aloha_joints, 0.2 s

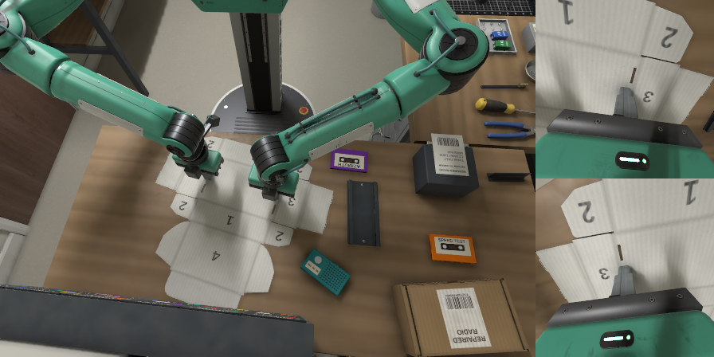R joints 90 23 -113 98 -94 67 -92, 551 -56 15, 1 1 -100, 20 98 1, 0. L joints 83 32 -102 94 82 -75 54, 593 134 15, 1 1 -100, 19 98 1, 0. Torso joints 634. Base. Camera 857 178 752, -38 -9 -92, -10 99 -5
[1.445, 0.553, -1.784, 1.648, 1.424, -1.308, 0.939, 0.00, 1.571, 0.394, -1.964, 1.713, -1.638, 1.170, -1.602, 0.00, 0.634, 0.000, 0.000, 0.000]

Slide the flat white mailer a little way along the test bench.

[1.429, 0.530, -1.785, 1.697, 1.400, -1.311, 1.106, 0.00, 1.580, 0.444, -1.994, 1.744, -1.647, 1.148, -1.718, 0.00, 0.633, 0.000, 0.000, 0.000]
